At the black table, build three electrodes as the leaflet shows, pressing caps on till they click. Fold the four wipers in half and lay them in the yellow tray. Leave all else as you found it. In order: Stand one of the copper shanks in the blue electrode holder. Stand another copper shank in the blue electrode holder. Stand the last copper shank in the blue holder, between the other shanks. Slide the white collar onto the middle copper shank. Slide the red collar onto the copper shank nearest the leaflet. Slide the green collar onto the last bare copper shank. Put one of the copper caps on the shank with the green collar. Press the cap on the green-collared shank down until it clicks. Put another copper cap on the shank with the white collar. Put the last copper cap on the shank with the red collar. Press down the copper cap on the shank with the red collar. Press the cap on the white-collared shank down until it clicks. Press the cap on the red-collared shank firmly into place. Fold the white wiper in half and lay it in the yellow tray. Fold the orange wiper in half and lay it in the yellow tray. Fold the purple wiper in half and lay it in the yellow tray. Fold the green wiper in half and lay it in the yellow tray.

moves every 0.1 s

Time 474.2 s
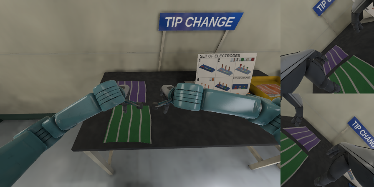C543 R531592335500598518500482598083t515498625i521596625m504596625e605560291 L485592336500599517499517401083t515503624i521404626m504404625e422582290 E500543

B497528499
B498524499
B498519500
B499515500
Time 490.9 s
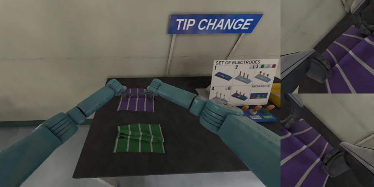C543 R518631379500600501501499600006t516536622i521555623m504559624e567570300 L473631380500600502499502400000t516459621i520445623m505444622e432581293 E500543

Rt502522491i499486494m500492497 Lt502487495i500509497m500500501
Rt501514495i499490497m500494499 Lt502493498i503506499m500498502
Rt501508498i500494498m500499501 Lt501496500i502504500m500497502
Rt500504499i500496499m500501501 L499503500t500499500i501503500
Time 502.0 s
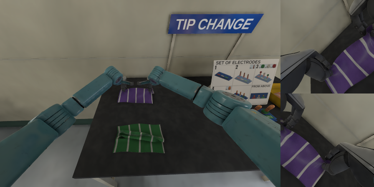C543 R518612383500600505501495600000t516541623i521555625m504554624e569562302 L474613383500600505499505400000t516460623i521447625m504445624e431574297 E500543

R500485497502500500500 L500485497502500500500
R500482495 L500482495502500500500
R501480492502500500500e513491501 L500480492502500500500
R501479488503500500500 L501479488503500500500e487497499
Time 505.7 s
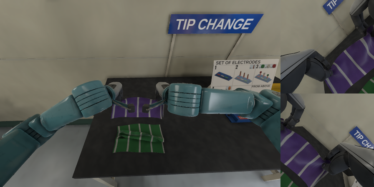C543 R523583329500597524500476597000t516541623i521555625m504553624e595557296 L479583329500597523500523403000t516460623i521447625m504445624e416578290 E500543

B499488500
B499484501
B500480501
B500476501
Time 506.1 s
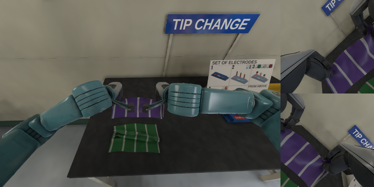C543 R523583329500597524500476597000t516541623i521555625m504553624e595557297 L479583329500597523500523403000t516460623i521447625m504445624e416578290 E500543

R501500501 B500472501
B500468501
B500465501
L501500500 B500461501
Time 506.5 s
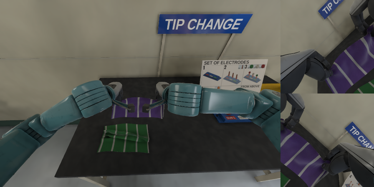C543 R523583329500597524500476597000t516541623i521555625m504553624e595557296 L479583329500597523500523403000t516460623i521447625m504445624e415578290 E500543

B499458502
B499454502
B500451502
B500448502
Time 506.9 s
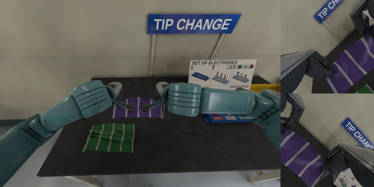C543 R523583329500597524500476597000t516541623i521555625m504553624e595557297 L479583329500597524500524403000t516460623i521447625m504445624e416578290 E500543

B499445502
B499442502
B500440502
B500438502
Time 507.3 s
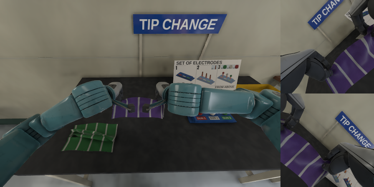C543 R523583329500597524500476597000t516541623i521555625m504553624e595557297 L479583329500597524500524403000t516460623i521447625m504445624e415578290 E500543

B499435502
B499433502
B500432502
B500431503
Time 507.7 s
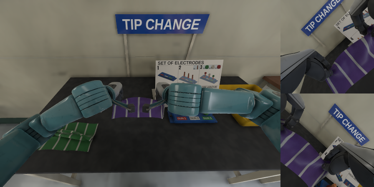C543 R523583329500597524500476597000t516541623i521555625m504553624e595557297 L479583329500597524500524403000t516460623i521447625m504445624e415578290 E500543

B499429503
B499428503
B500427502
B500427502
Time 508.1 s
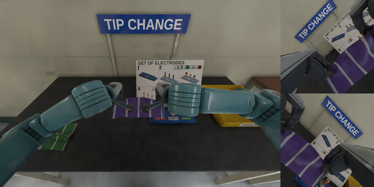C543 R523583329500597524500476597000t516541623i521555625m504553624e595557297 L479583329500597524500524403000t516460623i521447625m504445624e415578290 E500543

B499427503
B499427503
B499427503
B500427502
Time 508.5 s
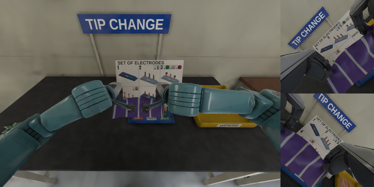C543 R523583329500597524500476597000t516541623i521555625m504553624e595557296 L479583329500597523500523403000t516460623i521447625m504445624e415578290 E500543

B500427502
B500429503
B499430503
B499431502
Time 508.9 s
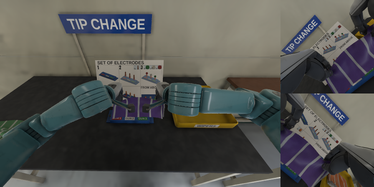C543 R523583329500597523500477597000t516541623i521555625m504553624e595557296 L479583329500597523500523403000t516460623i521447625m504445624e415578290 E500543

B499433502
B500435502
B500437503
B500439503
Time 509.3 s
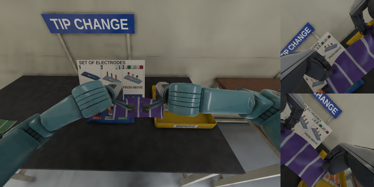C543 R523583329500597524500476597000t516541623i521555625m504553624e595557296 L479583329500597523500523403000t516460623i521447625m504445624e415578290 E500543

B499442502
B499444501
B499447502
B500450502
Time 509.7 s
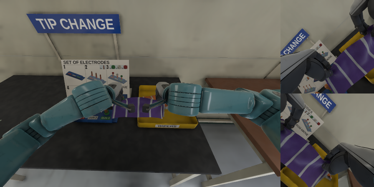C543 R523583329499597524500476597000t516541623i521555625m504553624e595557296 L479583329500597523500523403000t516460623i521447625m504445624e415578290 E500543

B500453502
B500456501
B500460501
B500464501
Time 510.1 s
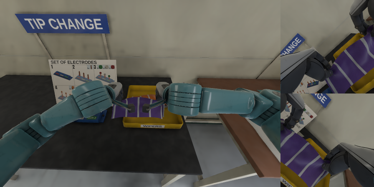C543 R523583329499597524500476597000t516541623i521555625m504553624e595557296 L479583329500597523500523403000t516460623i521447625m504445624e415578290 E500543

B499467502
B499471501
B500475501
B500479501
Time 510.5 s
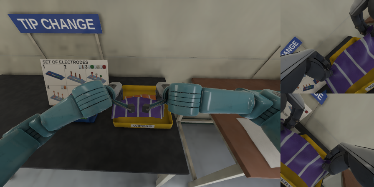C543 R523583329499597524500476597000t516541623i521555625m504553624e595557297 L479583329500597524500524403000t516460623i521447625m504445624e415578290 E500543

B500483501
B500487500
B500491500
hold
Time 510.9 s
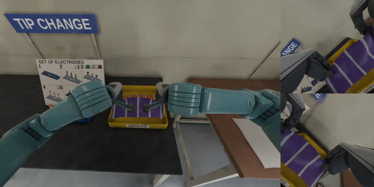C543 R523583329499597524500476597000t516541623i521555625m504553624e595557296 L479583329500597523500523403000t516460623i521447625m504445624e415578290 E500543

hold
hold
hold
hold
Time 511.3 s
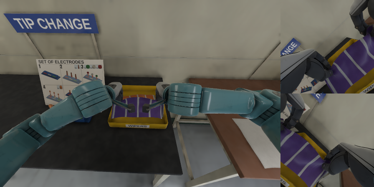C543 R523583329500597524500476597000t516541623i521555625m504553624e595557296 L479583329500597523500523403000t516460623i521447625m504445624e416578290 E500543

hold
hold
hold
hold
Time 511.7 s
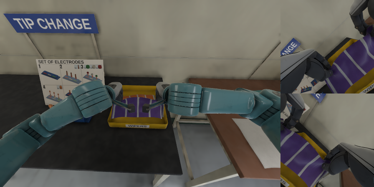C543 R523583329500597524500476597000t516541623i521555625m504553624e595557296 L479583329500597523500523403000t516460623i521447625m504445624e415578290 E500543

hold
hold
hold
R500501503 L500501503
R500503506499500500500 L500503506499500500500
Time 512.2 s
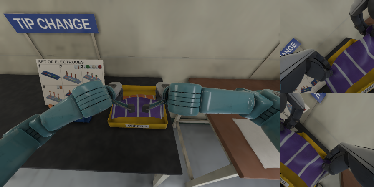C543 R523583329500597524500476597000t516541623i521555625m504553624e595557296 L479583329500597523500523403000t516460623i521447625m504445624e415578290 E500543

R500506508498501500500 L500506508498501500500
R500509509498501500500 L500509510498501500500
R500515510498501500500 L500515512498501500500
R500521510497501500500 L500522512497501500500
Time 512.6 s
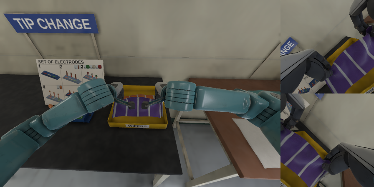C543 R523586333500598521501479598000t516541623i521555625m504553624e595559296 L479586333500598521499521402000t516460623i521447625m504445624e415579289 E500543

R500526510497501500500 L500527512497501500500
R499528508498501500500 L499529511498501500500
R500527506498501500500 L499528508498501500500
R500525504498501500500e500508497 L499525506
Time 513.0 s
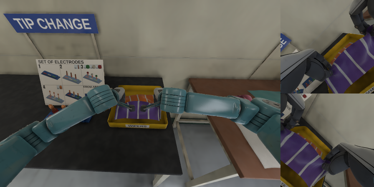C543 R523598337501599516502484599000t516541623i521555625m504553624e594564294 L479599338500599516498516401000t516460623i521447625m504445624e413583285 E500543

R500520503 L500520505499501500500
R499516502499500500500 L500517504
R500512504497500500500 L500512505497500500500
R500510507495500501500 L500509507495500500500
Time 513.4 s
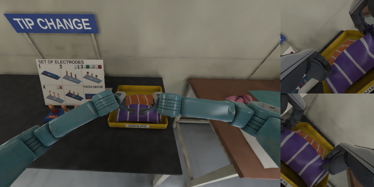C543 R523606338501599514503486599000t516541623i521555625m504553624e594566294 L478606340500599514497514401000t516460623i521447625m504445624e413586283 E500543

R500509510494500501500 L501508509494500500500
R500510511493500500500 L501509510493500500500
R501511512492500500500 L500510511493500500500e505495507
R501512512492500501500 L500511512492500500500
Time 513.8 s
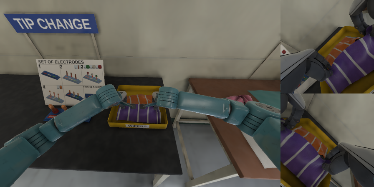C543 R523610342500600503503497600000t516541623i521555625m504553624e592567294 L479610344500600504497504400000t516460623i521447625m504445624e415584285 E500543

R501513512492500501500 L500512512491500500500
R500514513492500500500 L501511512492500500500
R500514513492500500500 L501512512492500500500
R501513513492500500500 L500513512492500500500
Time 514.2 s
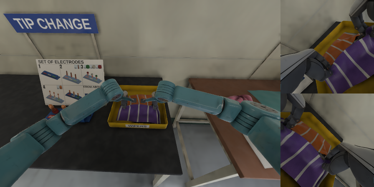C543 R523615346500600492503508600000t516541623i521555625m504553624e589567296 L479615348500600492497492400000t516460623i521447625m504445624e419583288 E500543

R501513512492500500500 L500512512492500500500
R500513511493500501500 L500511511493500500500
R500511510494500501500 L500510509494500500500
R501509508495500500500 L500508507495500500500
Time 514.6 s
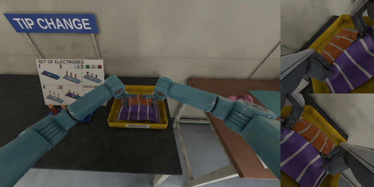C543 R523621351499598479503521598000t516541623i521555625m504553624e585568297 L479620352500598480497480402000t516460623i521447625m504445624e424581291 E500543

R500506506496500500500 L501506506496500500500
R500505504 L501504504
R500503502499500500500 L500502502499500500500
hold
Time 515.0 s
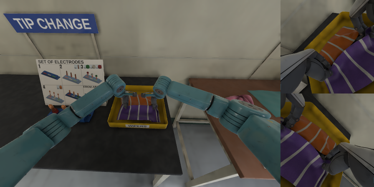C543 R523624353499597475503525597000t516541623i521555625m504553624e582568298 L479622354500597475497475403000t516460623i521447625m504445624e426581292 E500543

hold
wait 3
R501500500
hold
hold
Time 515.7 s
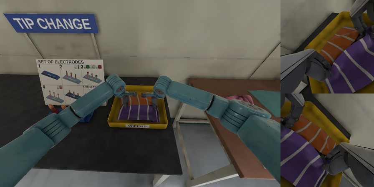C543 R523624353499597475503525597000t516541623i521555625m504553624e583568297 L479622354500597475497475403000t516460623i521447625m504445624e426581292 E500543

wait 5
R500499500t500507498i500494498 Lt501492498i499505498m500501500
Rt500499500i500501499m500505501 Lt500500499i500498500m500496501
R500498500t499489501i500511500m500513501 L500499500t500511501i500488500m500489501
Rt499483502i500515501m500516502 L500498500t499516501i500484500m500486501
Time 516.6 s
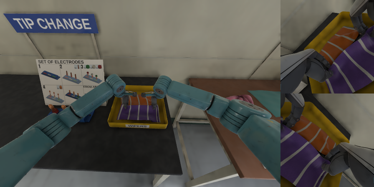C543 R523623353499597475503525597010t515536623i521560625m504561624e583568298 L479622354500597475497475403010t516465623i521441625m504438625e426581292 E500543

R500498501m500512501 Lt499515502
R500498502 L500498501
R500497503t500497500i500502500e499495502 L500497503t500503500
R501497504e499494502 L500496505
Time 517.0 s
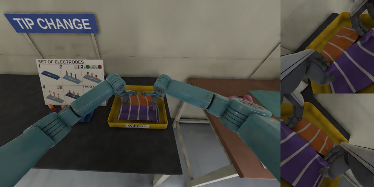C543 R523622354499597475503525597031t515524625i521570626m504570625e582567298 L479621355500597475497475403031t515476624i521430625m504430625e426580292 E500543

R501495506 L500495507
R500494508 L500494508
R500492510501500500500 L500492510501500500500
R500489511503500500500 L500490511502500500500
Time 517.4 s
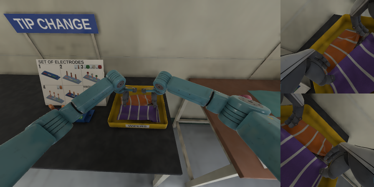C543 R524620357499597476503524597031t515524624i521570626m504570625e581565299 L479619358500597476497476403031t515476624i521430625m504430625e428578294 E500543

R501484510505500500500 L500486509504500500500
R501480507506500500500 L500482507507500500500
R501476501508500500500 L499477501509500500500
R501472495510500499500 L499473495510500500500
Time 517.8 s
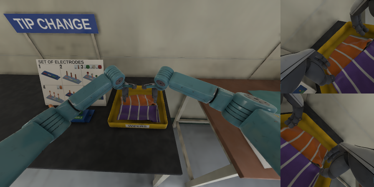C543 R524610360499599487503513599031t515524624i521570626m504570625e583563299 L479610361500599487497487401031t515476624i521430625m504430625e426576295 E500543

R501470486511500499500 L498471486511500500500
R500470478512500500500 L498471478511500500500
R499472470511500500500e519492495 L498473470511500500500e479502492
R499475465510500500500 L498476466511500499500e480502492
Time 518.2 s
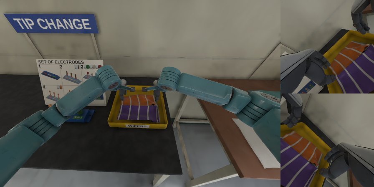C543 R524598350500600504503496600031t515524624i521570626m504570625e591560298 L478597351500600504497504400031t515476624i521430625m504430625e418577292 E500543

R499481465509500499500 L499482466509500499500
R499487468508500499500 L499488469507500500500
R499492472506500499500 L499492473506500500500
R499495476504500500500 L499495477505500500500
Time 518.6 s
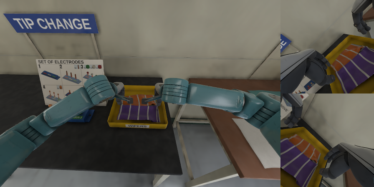C543 R524592338500599516503484599031t515524624i521570626m504570625e595559296 L477592339501599516497516401031t515476624i521430625m504430625e413579288 E500543

R500498486502500500500 L500498486
R500500495 L500499495
hold
L500500500500500500500
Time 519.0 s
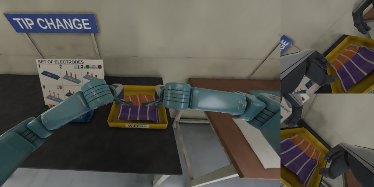C543 R524592335500599517503483599031t515524624i521570626m504570625e595560295 L477592337501599517497517401031t515476624i521430625m504430625e412579287 E500543

hold
hold
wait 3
B500503500
B500508500
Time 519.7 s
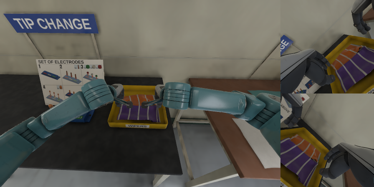C543 R523592335500599517503483599031t515524624i521570626m504570625e595560295 L477592337501599517497517402031t515476624i521430625m504430625e411579287 E500543

B499513500
R499500500 B499517499
B499521499
B499525500
